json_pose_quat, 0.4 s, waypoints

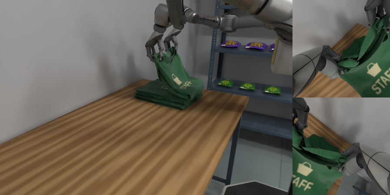R 658 -135 237, -32 0 -95, 95 0 -32, 5, tips 17 43 134, 26 64 135, 6 65 135, -11 59 132. L 656 57 237, -32 4 -95, -94 13 32, 2, tips 18 -45 133, 25 -63 136, 6 -64 135, -11 -59 132. Base. Camera 103 1099 475, 48 -80 -36, -86 -52 0
{"right": {"position": [0.658, -0.135, 0.237], "rotation": [0.116, -0.696, -0.699, 0.117], "gripper": 0.005, "thumb": [0.017, 0.043, 0.134], "index": [0.026, 0.064, 0.135], "middle": [0.006, 0.065, 0.135], "ring": [-0.011, 0.059, 0.132]}, "left": {"position": [0.656, 0.057, 0.237], "rotation": [0.108, 0.647, -0.745, -0.124], "gripper": 0.002, "thumb": [0.018, -0.045, 0.133], "index": [0.025, -0.063, 0.136], "middle": [0.006, -0.064, 0.135], "ring": [-0.011, -0.059, 0.132]}, "base": [0.000, 0.000, 0.000]}

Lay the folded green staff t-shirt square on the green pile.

{"right": {"position": [0.724, -0.135, 0.138], "rotation": [0.193, -0.679, -0.681, 0.195], "gripper": 0.000, "thumb": [0.020, 0.066, 0.124], "index": [0.023, 0.049, 0.130], "middle": [0.007, 0.057, 0.132]}, "left": {"position": [0.723, 0.057, 0.137], "rotation": [0.179, 0.632, -0.726, -0.205], "gripper": 0.000, "thumb": [0.020, -0.065, 0.123], "index": [0.023, -0.048, 0.130], "middle": [0.006, -0.057, 0.132], "ring": [-0.011, -0.058, 0.132]}}
